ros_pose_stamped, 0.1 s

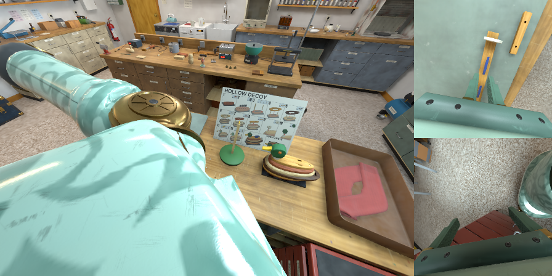R 16 -340 735, -37 -26 -89, 9 94 -31, 110. L -38 626 944, 1 0 -100, -61 -79 0, 20. Base. Head 69 48. Camera 62 74 1483, 24 62 -75, 93 -36 0
right_pose: {position: {x: 0.0158, y: -0.3401, z: 0.7346}, orientation: {x: -0.075, y: -0.970, z: 0.148, w: 0.180}}
right_gripper: {position: 0.1100}
left_pose: {position: {x: -0.0377, y: 0.6258, z: 0.9441}, orientation: {x: -0.946, y: 0.324, z: -0.005, w: 0.000}}
left_gripper: {position: 0.0195}
base: {forward: 0.0000, left: 0.0000, turn_left: 0.000}
head: {pan: 1.207, tilt: 0.846}

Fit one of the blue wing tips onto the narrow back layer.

right_pose: {position: {x: 0.0157, y: -0.3401, z: 0.7346}, orientation: {x: -0.075, y: -0.970, z: 0.148, w: 0.180}}
left_pose: {position: {x: -0.0422, y: 0.6255, z: 0.9208}, orientation: {x: -0.946, y: 0.323, z: -0.003, w: 0.001}}
base: {forward: 0.0001, left: 0.0000, turn_left: 0.000}
